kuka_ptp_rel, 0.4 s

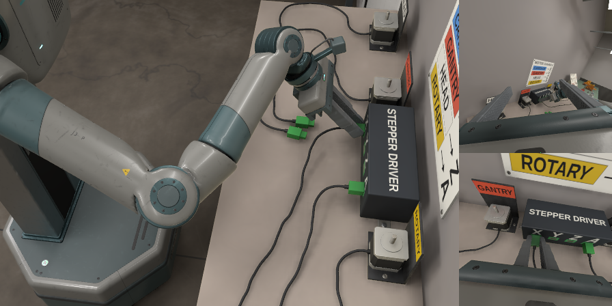R joints 64 21 -62 96 -151 90 60, 780 -87 53, 65 -2 -76, -3 -100 0, 21. L joints 33 59 -4 114 -75 47 3, 635 301 332, 63 -77 -7, -68 -59 44, 128. Torso joints 666. Camera 636 -783 870, -11 59 -80, 99 13 -3

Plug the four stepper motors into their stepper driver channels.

R: PTP_REL {A1 -0.07, A2 0.10, A3 -0.01, A4 0.29, A5 -0.13, A6 -0.04, A7 0.11}
R: GRIP(36.2)
L: PTP_REL {A1 0.05, A2 -0.01, A3 -0.06, A4 0.02, A5 -0.06, A6 -0.01, A7 0.06}
